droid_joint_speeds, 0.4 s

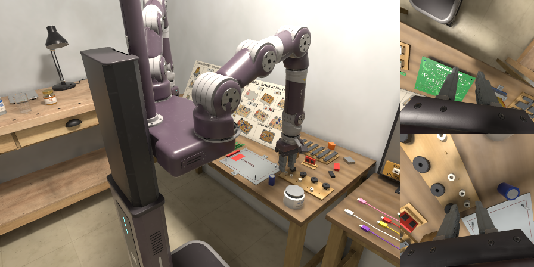R joints -1 64 5 106 2 5 -78, 419 -183 45, -1 0 -100, -98 22 1, 34. L joints 51 22 37 111 0 11 -34, 247 420 159, 0 0 -100, -30 96 0, 36. Torso joints 799. Base. Camera -352 -701 678, 50 73 -47, 81 -59 -5

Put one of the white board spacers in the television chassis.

[0.00, 0.12, 0.03, -0.09, -0.16, -0.07, 0.17, 0.78, 0.00, 0.00, 0.00, 0.00, 0.00, 0.00, 0.00, 0.62, 0.000, 0.000, 0.000, 0.000]
